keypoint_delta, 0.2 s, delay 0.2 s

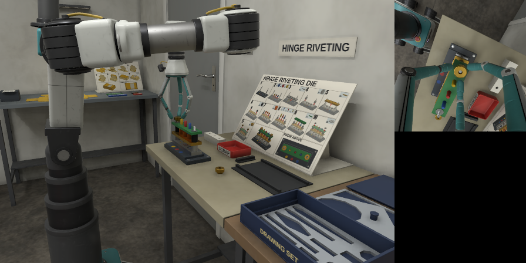R -73 228 1043, 0 100 1, 93 -1 36, 34, tips 0 -24 200, 20 11 200, -20 12 199. Base. Camera 356, 0 27 96, 100 0 0

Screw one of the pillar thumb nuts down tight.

R500501501534500461464500536t500500500i500500500m500500500 B500500500
